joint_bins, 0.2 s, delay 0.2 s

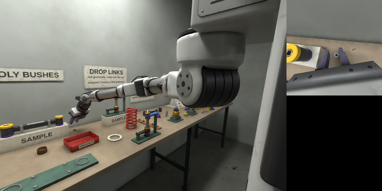R joints 32 85 -102 57 -99 38 16, 1031 0 809, 62 17 -77, 27 -96 0, 30. Torso joints 621. Base. Camera 137 324 1119, 66 -73 -15, -74 -67 2

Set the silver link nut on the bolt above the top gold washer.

126 123 127 123 127 124 126 70 128 128 128 128
